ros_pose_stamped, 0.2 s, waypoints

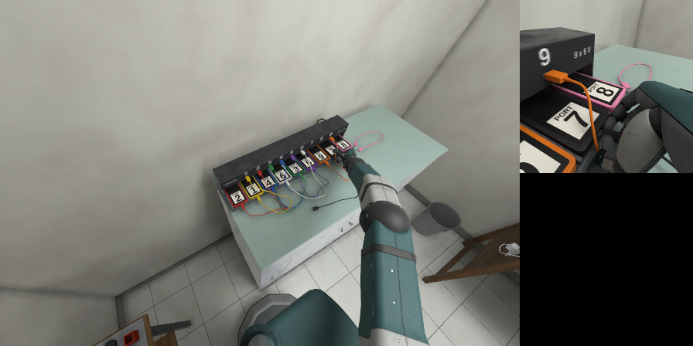R 640 589 16, -3 58 -81, 99 12 5, 1, tips 14 37 106, 18 59 109, 6 45 63. Base. Head 60 55. Camera -22 233 785, 29 50 -82, 87 -50 0
pose: {position: {x: 0.6397, y: 0.5886, z: 0.0165}, orientation: {x: -0.625, y: -0.718, z: -0.220, w: 0.212}}
gripper: {position: 0.0006}
thumb: {thumb_x: 0.0137, thumb_y: 0.0365, thumb_z: 0.1055}
index: {index_x: 0.0182, index_y: 0.0590, index_z: 0.1092}
middle: {middle_x: 0.0065, middle_y: 0.0452, middle_z: 0.0631}
base: {forward: 0.0000, left: 0.0000, turn_left: 0.000}
head: {pan: 1.046, tilt: 0.959}

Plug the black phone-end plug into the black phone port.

pose: {position: {x: 0.6379, y: 0.5876, z: 0.0162}, orientation: {x: -0.623, y: -0.720, z: -0.220, w: 0.210}}
gripper: {position: 0.0000}
thumb: {thumb_x: 0.0199, thumb_y: 0.0555, thumb_z: 0.0943}
index: {index_x: 0.0225, index_y: 0.0389, index_z: 0.0949}
middle: {middle_x: 0.0065, middle_y: 0.0448, middle_z: 0.0634}
base: {forward: 0.0000, left: 0.0000, turn_left: 0.001}
